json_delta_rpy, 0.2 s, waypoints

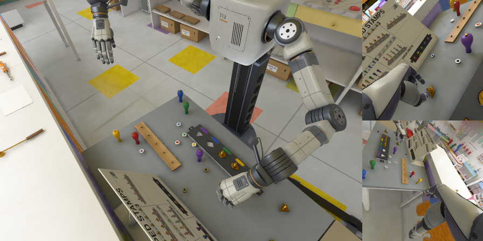R 540 -319 1113, 0 0 -100, 65 76 0, 96, tips 15 -12 123, 21 106 124, 4 106 125, -13 107 122, -28 104 102. L 613 395 913, 3 -2 -100, -85 52 -4, 13, tips 15 -27 125, 15 -67 126, 6 -43 74, -10 -40 66, -21 -39 59. Base. Camera 885 500 1638, -42 -48 -77, -71 70 -5

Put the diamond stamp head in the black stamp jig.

{"right": {"position": {"x": 0.2, "y": 0.2, "z": 0.2}, "ring": {"ring_x": 0.0, "ring_y": -0.1, "ring_z": 0.0}}, "left": {"position": {"x": -0.9, "y": -0.4, "z": -15.0}, "rotation": {"roll": 0.1, "pitch": 0.1, "yaw": -0.1}, "thumb": {"thumb_x": -0.1, "thumb_y": -0.1, "thumb_z": 0.0}, "index": {"index_x": -0.2, "index_y": 0.2, "index_z": 0.0}, "middle": {"middle_x": -0.1, "middle_y": 0.0, "middle_z": -0.3}, "ring": {"ring_x": 0.0, "ring_y": -0.1, "ring_z": -0.3}, "little": {"little_x": -0.4, "little_y": 0.0, "little_z": -0.7}}, "base": {"forward": 0.0, "left": 0.1, "turn_left": 0.0}}
